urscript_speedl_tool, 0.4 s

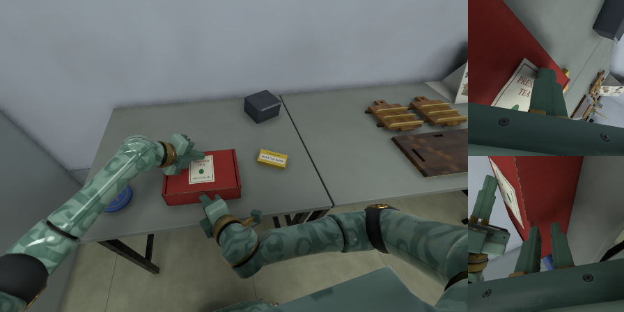R -82 519 257, -49 46 74, 25 89 -38, 14. L -108 494 406, 57 65 51, 48 -76 43, 0. Base. Head -15 51. Camera 1332, 0 77 63, 100 0 0

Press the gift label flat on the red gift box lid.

speedl(in_tool([0.010, 0.030, 0.037, -0.01, -0.03, 0.00]), a=5) # right
rq_move(223) # right
speedl(in_tool([0.000, 0.000, 0.000, 0.00, 0.00, 0.00]), a=5) # left
rq_move(255) # left
set_base([0.000, 0.000, 0.000])
set_head([0.00, 0.00])
